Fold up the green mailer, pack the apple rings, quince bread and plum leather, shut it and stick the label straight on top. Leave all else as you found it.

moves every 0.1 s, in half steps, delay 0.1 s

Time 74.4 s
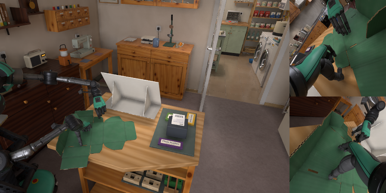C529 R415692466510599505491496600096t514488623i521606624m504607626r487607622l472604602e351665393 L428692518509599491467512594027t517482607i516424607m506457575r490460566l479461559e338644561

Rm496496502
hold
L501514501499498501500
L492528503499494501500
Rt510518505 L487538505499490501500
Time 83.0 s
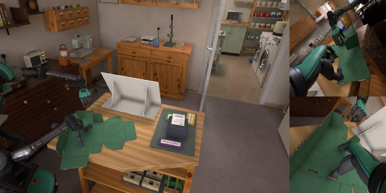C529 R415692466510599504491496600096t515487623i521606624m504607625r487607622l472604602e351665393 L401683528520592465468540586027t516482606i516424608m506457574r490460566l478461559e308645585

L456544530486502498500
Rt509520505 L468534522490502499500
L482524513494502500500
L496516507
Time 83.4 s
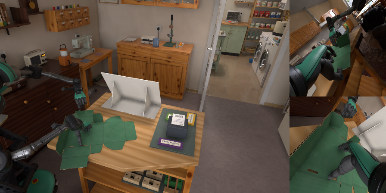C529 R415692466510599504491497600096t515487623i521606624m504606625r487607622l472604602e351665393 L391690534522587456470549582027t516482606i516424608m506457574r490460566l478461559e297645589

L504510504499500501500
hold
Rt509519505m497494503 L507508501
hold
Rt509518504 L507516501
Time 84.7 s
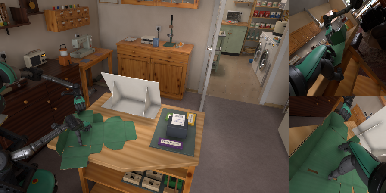C529 R415692466510599504491496600096t515487623i521606624m504606625r487607622l472604602e351665393 L390699530522587455471550582027t516482606i516424608m506457574r490460566l478461559e298649587

L513464498497500500500e499480507
Rt509519505 L517458502493500499500
L523458502489500498500
L528460499486500495500
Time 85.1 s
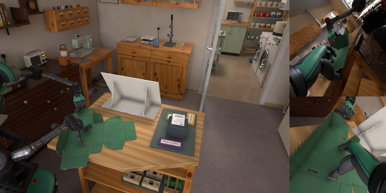C529 R415692466511599505491496600096t515487623i521606624m504606625r487607622l472604602e351665393 L392690528523585452471553580027t516483606i516424608m506457574r490460566l478461559e299647588

L531458496486500495500
L532454492484500496500t501500500
L532452486487500496500
Rm497494502 L527458474
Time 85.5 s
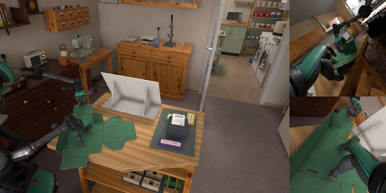C529 R415692466510599505491496600096t515488623i521606624m504606626r487607622l472604602e351665393 L396681526526579445473561575028t516483607i516424608m506457574r490460566l478461559e301648587

L521466463501500501500
Rt509518504 L516480468t499500500
L512492478
Rt509518504 L510502490t499499500
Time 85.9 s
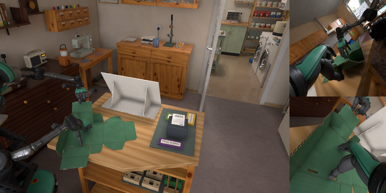C529 R415692466510599505491496600096t515487623i521606624m504606625r487607622l472604602e351665393 L399672520526578444474562574028t517483607i516424608m506457574r490460566l478461559e304647586

L508506497
hold
hold
L508502494501500501500i500503500
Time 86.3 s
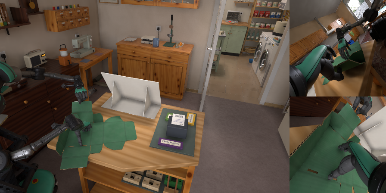C529 R415692466510599504491496600096t515487623i521606624m504606625r487607622l472604602e351665393 L400671519526578444474562574027t516482607i516424608m506457574r490460566l478461559e304647586

Rt509519504 L511496486503500503500i501509500
Rm498495502 L513486468504500504500t500499500i500504500
L516482457507500504500t501494499i500502499m500500499r500500499l500500499
L517482444510500504500t501488497i501505496m500500497r500500497l501500498
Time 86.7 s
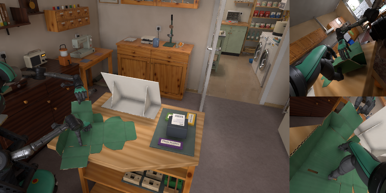C529 R415692466511599504491497600096t515487623i521606624m504606625r487607622l472604602e351665393 L400668514525580446473560576024t516482607i517430608m506457574r490460566l478461559e306647585

Rt509520505 L519486439511500505500t502482495i502512494l501499497
L518494434511500505500t502485495i502512495m500500497r500500497
L518502434511500505500t503482494i502511497m500500497r500500497l501500497
L518512437514500505500t503482494i501507499m500500497r500500497l500500498
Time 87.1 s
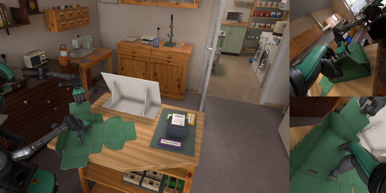C529 R415692466510599504491497600096t515487623i521606624m504606625r487607622l472604602e351665393 L402665502523585453471552580010t516474605i519441602m506455572r490460562l479460556e313645583

L518520437514498505500t503481493i501506500m500500497r500500497l500500498
Rm498495503 L517534447516498507500t501498499i498490506m500503502r500500502l500500502
L514536467513498507500t501506503i498491505
Rt509519504 L507514507499500501500t501509505i498493503
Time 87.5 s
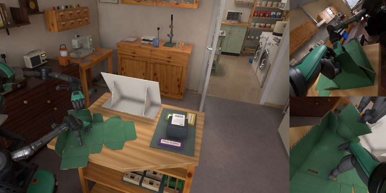C529 R415692466510599504491497600096t515488623i521606624m504607625r487607622l472604602e351665393 L404669490519591464469540586006t517467604i518437607m506456573r490460562l479461556e323643577

L500488544484500496500t501506504i498496502r500500502l500500502
Rt509518504m497494503 L496482565481500494500i500499500m500500501r500500502
L497492568486500495500t500499500i500502500l500500502e457496528
L499502565489500498500t500498499i501502499r500500502
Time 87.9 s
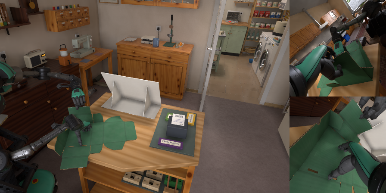C529 R415692466511599504491497600096t515488623i521606624m504607625r487607622l472604602e351665393 L403665498522587456471549582013t518473608i517433608m506456574r490460564l479461558e318645580

L499508562490500499500i500502499l500500501
L499514554492500500500
L502518548493500499500
Rm497494502 L503520544493500499500
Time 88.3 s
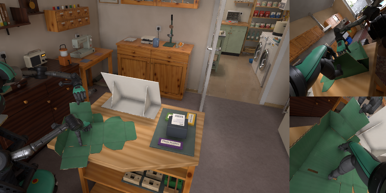C529 R415692466511599505491496600096t515487623i521606624m504607626r487607622l472604602e351665393 L401666510524584451472555579010t518471607i518435608m506456574r490460566l479461559e310645584

L501520542
L501512542503500503500
L503498541511500505500
L505484518522502509500
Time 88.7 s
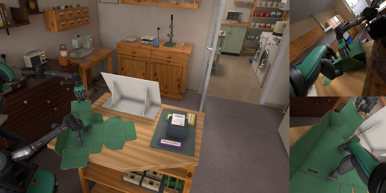C529 R415692466510599504491496600096t515487623i521606624m504606625r487607622l472604602e351665393 L399667519524584451472554579010t518471607i518435608m506456574r490460566l479461559e305644587

L508476491532506513500
L515472470537506513500
L517474464536506512500
L515484470526504508500e546470483
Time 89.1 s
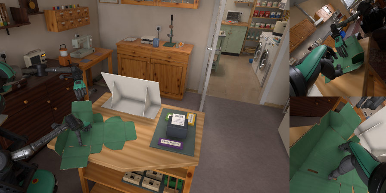C529 R415692466510599504491496600096t515487623i521606624m504606625r487607622l472604602e351665393 L399661517516594469471535589010t518471607i518435608m506456574r490460566l479461559e311640585

Rt509520504 L511492483516502507500
L508500494
hold
Rt509520505m498494502 L508508500500500500500
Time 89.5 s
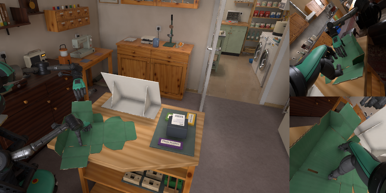C529 R415692466511599504491497600096t515487623i521606624m504607625r487607622l472604602e351665393 L400659513512597478472524593010t518471607i518435608m506456574r490460566l479461559e318636583

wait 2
L509506503
hold
L509506503
Rm498494503
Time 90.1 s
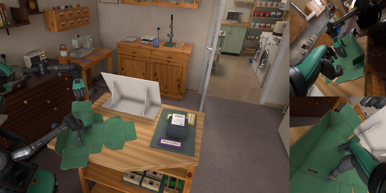C529 R415692466510599504491497600096t515488623i521606624m504607625r487607622l472604602e351665393 L400658513513597478472524593010t518471607i518435608m506456574r490460566l479461559e318636583

Rt508519504
hold
Rt508518504
hold
R503548500
R503536500
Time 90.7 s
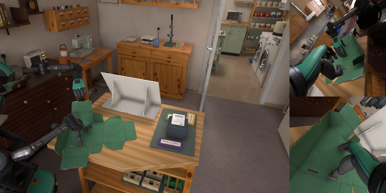C529 R415692466510599504491497600096t515488623i521606624m504607625r487607622l472604602e352665393 L400658513513597478472524593010t518471607i518435608m506456574r490460566l479461559e318636583

R503512500
R500478500
R494444495499510501500m498492502e508478483
R482420481503522497500t501502500m501501499
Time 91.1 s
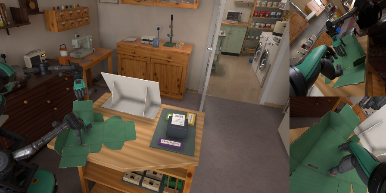C529 R415689466508600503492498600087t522502626i521606624m502602628r487607622l472604602e352665393 L401659513512597478471524593010t518471607i518435608m506456574r490460566l479461559e318636583

R466424460507536496500t494487498m502505498 L496500499
R451442441511552494500t493484497m502505498
R444460431511560494500
R441468428512564493500t497495498
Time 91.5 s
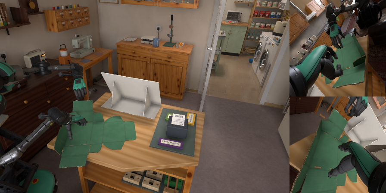C529 R408674457514599505521492597096t517491624i521606624m504606626r487607622l472604602e347664381 L401659513512597478472524593010t518471607i518435608m506456574r490460566l479461559e318636583

R440470433512564493500
R443470435511562494500
R452476446508550494500
R468486461506536497500
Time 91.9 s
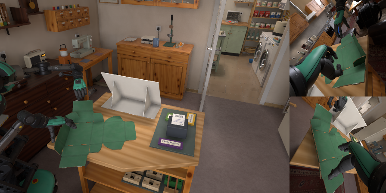C529 R397667443522597506560482578096t515488623i521606624m504606626r487607622l472604602e331665362 L401659513512597478472524593010t518471607i518435608m506456574r490460566l479461559e318636583

R482496478503522500500
R495500490500510500500
R500504497
hold
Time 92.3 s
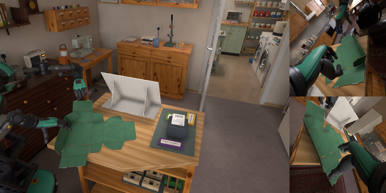C529 R393665439524597505570479569096t515488623i521606624m504606626r487607622l472604602e324663357 L401659513512597478472524593010t518471607i518435608m506456574r490460566l479461559e318636583

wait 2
Li500500501
Lt500503504i499496506m500500504r500500501
Lt500513513i498484515m499499519r499501514l501502505
Lt500526517i499470516m498478541r498489539l501500526
Lt499534512i502466508m498445544r496455553l497476546
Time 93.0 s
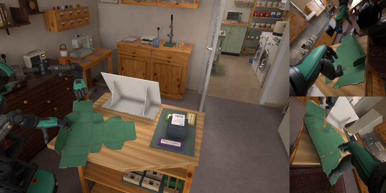C529 R393665439524597505569479569096t515488623i521606624m504606626r487607622l472604602e325663357 L401659513512597478472524593017t518475612i516429616m506457581r490461570l479461561e318636583

Lt500527504i502479501m499447529r498437539l492440538
Lt498514499i504492499m500465508r499447514l492438515
Lt498506499i504498500m500483500r501478500l496465497
Lr500491498l500486494
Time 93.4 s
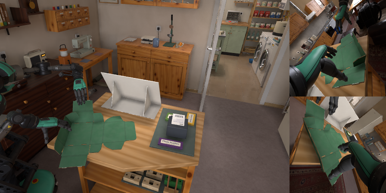C529 R393665439524597505569479569096t515488623i521606624m504606626r487607622l472604602e325663357 L401659513512597478472524593096t517510624i518396624m504402626r487402624l472409609e318636583

hold
Ri499500500m500494500r500499500
Ri497500500m500470495r500480501l501492504
Ri495500499m501447475r501448487l503463506
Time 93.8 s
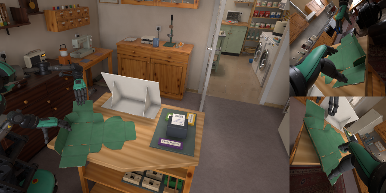C529 R393665439524597505569479569096t515488623i521606624m504604626r487606622l472604602e325663357 L401659513512597478472524593096t515512623i521396625m504394626r487394622l472398603e318636583

Rm502449459r502438457l507439486
Rm502471458r502460447l506448460 Li500498499
Ri499503499m501491475l504475456
Rr501499488l500497475
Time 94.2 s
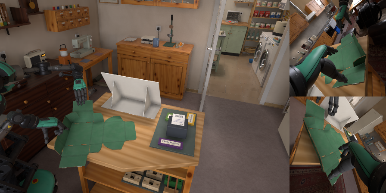C529 R393665439524597505569479569069t515489623i516602625m506544581r490540575l479539578e325663357 L401659513512597478472524593096t515512623i521397625m504394626r487394622l472397603e318636583

Rt500499500m500500496r500500498l501500492
Rr500500498l501500498
Rt500506501i499498500r500500497l500500496 Lt500493502i500499500m500501500r500501500l500502501
R499504499500502500500t500513502i499493502 L502502489503502500500t500490502i500505500m500507500r500507500l500504502
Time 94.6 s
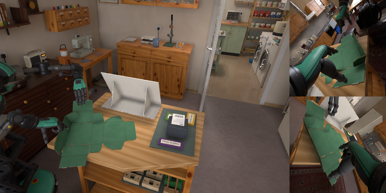C529 R393665439524597505569479569072t515488623i516606624m506544575r490540569l479539563e325663357 L401659513512597478472524593096t515512623i521398625m504394626r487394622l472397603e318636583

R497506497500504500500t500515500i499488501 L505504474507502501500i500508500m500512500r500511500l500504502
R494510497501510499500t500512495i500485497 L510506449514504502500i500504500r500505500l500503502
R491514495501514499500t500510489i500489494 L515508426519504504500t499497500i500502500m500504500r500504500
R490522493501522499500t501511484i500490487 L520512409523504502500t500495500i500502500m500499499r500502500
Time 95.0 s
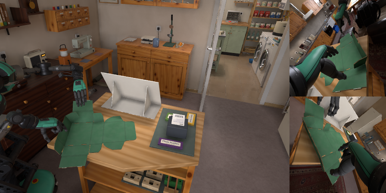C529 R393666439525597504572479567048t515504623i515592625m506544574r490540567l478539560e324663356 L402659509511598483473519594083t516502625i521405626m504405626r487403622l473404606e322635580

R486526492501526499500t500506490i501489486 L524520404524504501500t500502500i500499500m500501500r500501500l499499500
R484530493501530499500t500506492i500496492 L526540420518504501500t500498500i500501500r500501500l499500500e560490439
R486534492500530497500i501497495 L528564444513502501500t500487500i500506500m500505500e542500452
R489540495500524497500t500503499i500498500r500500499 L525580471t501476500i500512501m500507500
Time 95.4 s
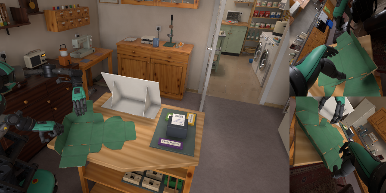C529 R390670437526597501582477553031t515515609i516578610m506544574r490540567l478539560e320666356 L407664491509600498476504597081t515501625i521405626m504406625r487404622l472404607e336634568

R490546496501518499500t500501499i500500498 L517586488t500504500i500498500m500499500
R496542499t500503499i500498499 L507578498t500513499i500494499l500498499
R497536500500504500500t501508498i501493497m500500497r500501498l501501498 L501570501
R500526500t500499500i500499500m500499500r500501500l501500500 L500554500
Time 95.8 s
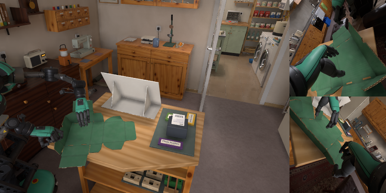C529 R389679436527596498588476541026t516519606i516576608m506544574r490540566l478539560e315669357 L410681487508600501476501597076t515498625i521407626m504407625r487405622l473407608e338640563

R500516500m500500501r500500501 L500538500
R500510500 L500520500
Rt500498500 L500508500
hold
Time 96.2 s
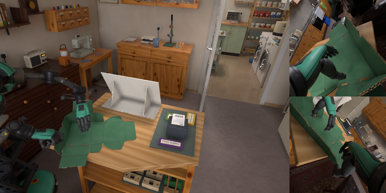C529 R389682436527596498588476541027t516518606i516576608m506544574r490540566l479539560e314670357 L411688487508600501476501597080t515501624i521406625m504406625r487405622l473407608e338643563

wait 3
L497500500
L493498499
L493498499
hold
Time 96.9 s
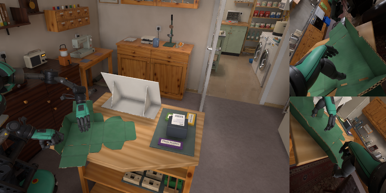C529 R389682436527596498588476541028t516517606i516576608m506544574r490540566l479539560e314670357 L410687487509600501476502597080t515501624i521406625m504406625r487405622l473407608e338642563

hold
hold
L496520507500504500500
L493536513500508500500
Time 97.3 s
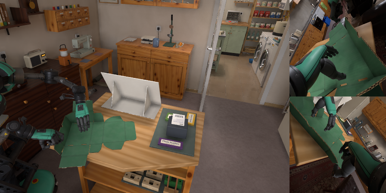C529 R389682436527596498588476541028t516517606i516576608m506544574r490540566l479539560e314670357 L410687487509600501476502597080t515501624i521406625m504406625r487405622l473407608e338642563

R500504503 L495540511
R503506506 L499534504
R506510508500502500500 L499536501
R512514514 L500546503e497508500
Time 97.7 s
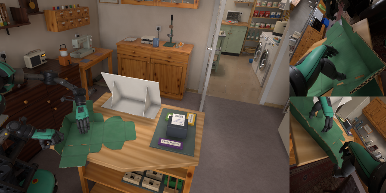C529 R389682437527596498588476541028t516517606i516576608m506544574r490540566l479539560e314670357 L409692488509600501479501598082t515503624i521406625m504406625r487405622l473407608e337645563

R530516515 L500546506t500497501
R549516515500494500500 Lt501496501
R563514518500472500500 Lt501495501
R564510525500450500500
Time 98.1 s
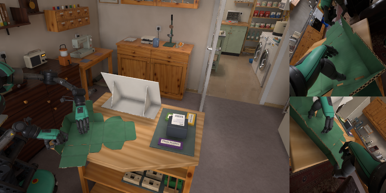C529 R394685440527596499587476543028t516517606i516576608m506544574r490540566l479539560e317673361 L409692488510600501479501598082t514504624i520406625m504406625r487405622l473407608e337644563

R559512536500438500500 Lt502494501i501499501
R551518548501434501500
R537522560503434500500 Lt502493501
R525522567503434500500 Li501499500
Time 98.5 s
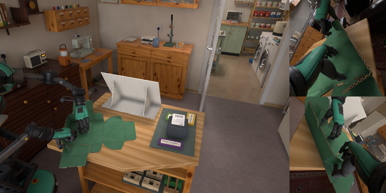C529 R405687450525596511557477579028t516517606i516576608m506544574r490540566l479539560e328668363 L409692488510600501479501598082t514503624i521406626m504406625r487405622l473407608e337644563

R504522569503436500500 Lt502493501
R485520568503436500500 Lt502492501
R467518562503438500500t502502500m500498500 Li501499500
R452514554503440503500t504504499 Lt503491502
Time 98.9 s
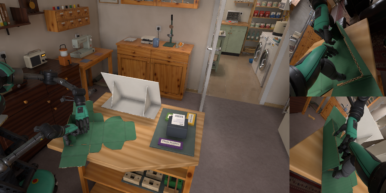C529 R403689461519596519521477595031t512515607i516576608m506546574r490540566l479539560e335668369 L409692488510600501479501598082t514503624i521406625m504406625r487405622l473407608e337644563

R443514543503444503500
R447512533503450506500t509505498m500498501 Lt503490502
R492510514503472506500t510506497 Lt504488502i499497500
R548508493502494504500t512507497 Lt504492502i498497500
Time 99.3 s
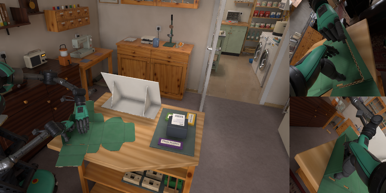C529 R394689467511596525484476596031t509514608i516576608m506544573r490540566l479539560e339669374 L408692488510600499480503598083t513505624i524409626m504406625r487405622l473407608e337644564

R578506472499508504500t507504499i500497499r500500499 Lt503491502i497500500m500501500
R589502458496514507500t502506499i501494498m500500498r500500497l500500498 Lt503487502i497503500m500503500
R586502441493518507500t498500499i500501500m500501500r499500500l499500500 Lt503482502i498507501m500504500
R583502429490520507500r500500501l500500501 Lt503480502i498508501m500504500
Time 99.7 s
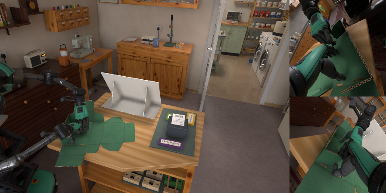C529 R408689461510597524489477597023t517520607i517572606m506543573r490540565l479539559e344667378 L408692488510600500480502598082t512504624i523408626m504408625r487405622l473407608e337644564

R583506427490518507500m500500502l500500501 Lt503481502i498507501m500502500
R586508432490516507500t500499500 Lt503484502i498506501
R589514452489512506500 Lt503485501i498505500m500499500
R590520472490510505500 Lt503487501i498504500
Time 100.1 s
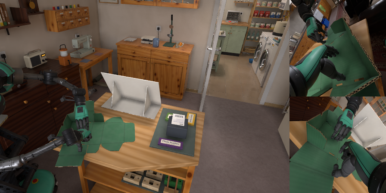C529 R423689446507598516502483599027t516518606i516577608m506544574r490540566l478539560e349661379 L408692488510600500480502598080t512504624i523408626m504410625r487405622l473406608e337644564

R575520488493506504500
R552518494496504502500 Lt503488502i498502501m500498500
R528512499497502500500 Lt503490502i498501501
Lt503492501i498500500m500498500
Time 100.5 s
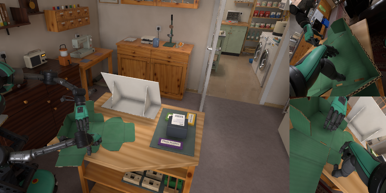C529 R435691443505599513506487599028t516518606i516577608m506544574r490540566l478539560e356655389 L408692488509600500480502598081t512505624i523408626m504409625r487405622l473406607e337644564

Lt503493501
Lt503491501i498501500
Lt503491502i498500501
Lt503492502
R508508500 Lt503493501i498499500m500499500
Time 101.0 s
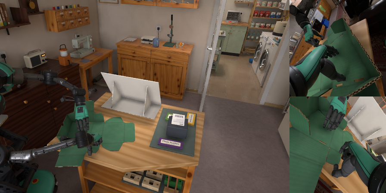C529 R436691443506599512506488599028t516518606i516577608m506544574r490540566l478539560e357655389 L408692488510600499480503598082t512505624i523408626m504407625r487405622l473406607e337644564

R513510501 Lt503493501
R513512501 Lt503488502i498502500m500501500
Lt503490502i498501500m500501500
Lt503492502i498500501
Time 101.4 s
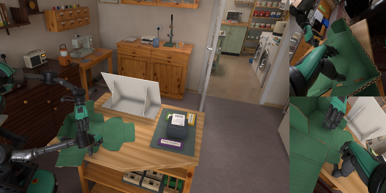C529 R437692443506599512506488599028t516518606i516577608m506544574r490540566l478539560e357654390 L408692488510600499480503598082t512505624i523408625m504407625r487405622l473406607e337644564

R507508501 Lt503493501i498499500m500499500
hold
R506512500500502500500 Lt503491501i498500500
R496524496500508500500 Lt503492501
R488534492499512501500 Lt503493501i498499500
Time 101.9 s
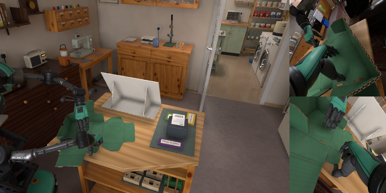C529 R436692443506599512507488599028t516518606i516577608m506544574r490540566l478539560e357654390 L408692488510600499480502598083t512505623i523408625m504407625r487405622l473406607e337644564

R491538495 Lt503494501
R501530499501504501500 Lt503495501
R504524501
Li498499500
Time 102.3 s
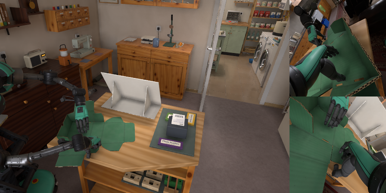C529 R434696442507599511513488598027t515518606i516577608m506544574r490540566l478539560e354658386 L408692488510600500480502598083t512505623i523408625m504407625r487405622l473406607e337644564

Lt504496501
Lm500499500
R506522503t502498501
R504516507
R505512510
R505512513
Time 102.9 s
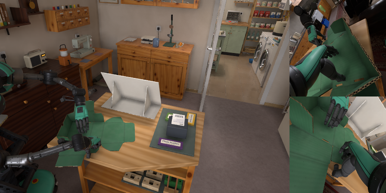C529 R434696442507599511513488598028t515517606i516577608m506544574r490540566l478539560e354658386 L408692488510600500480502598083t511505623i522408625m504406625r487405622l473406607e337645563

R506512514t502499500 L506546505
R506512514t502500500
R506512511
hold
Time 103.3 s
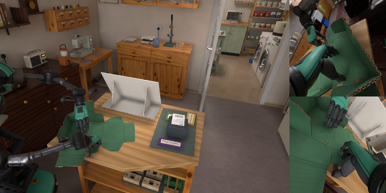C529 R434695444507599511513488598029t517516607i516577608m506544574r490540566l478539560e354658387 L408692488510600500480502598083t512506623i523408625m504406625r487405622l473406607e337645563

hold
R504514507t501502499 Lt503495501
hold
R506508505
R506504505t501503499
R506502505
hold
